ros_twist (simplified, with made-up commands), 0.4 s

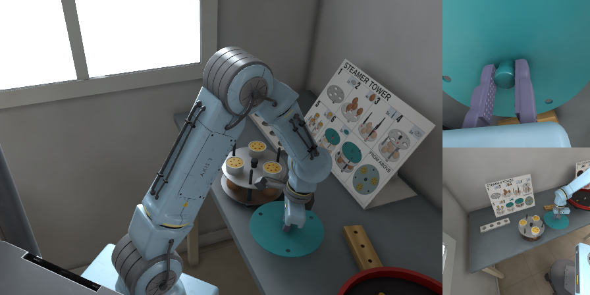R 385 -204 74, -5 14 -99, 95 31 0, 21. Base. Camera -368 -338 862, 73 31 -60, 41 -91 2

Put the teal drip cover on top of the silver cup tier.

twist: {linear: {x: 0.080, y: 0.073, z: 0.187}, angular: {x: -0.01, y: 0.00, z: -0.10}}
gripper: {position: 0.000}
cmd_vel: {linear: {x: 0.000, y: 0.000}, angular: {z: 0.000}}
